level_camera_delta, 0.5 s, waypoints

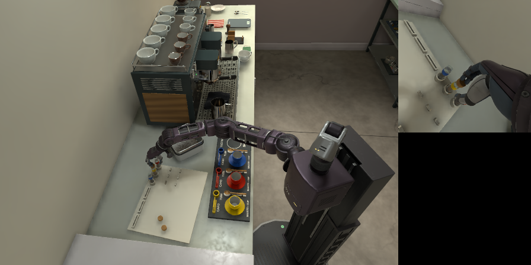R -312 1127 818, 0 100 1, -99 0 -13, 32, tips 13 17 104, 20 62 105, 5 61 105, -9 34 55, -18 33 50. Base. Camera 1208, -6 74 67, 100 8 0

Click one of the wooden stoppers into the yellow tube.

R503521500500500500501t500500500i500500501m501500500r500499500l500500500 B500500500
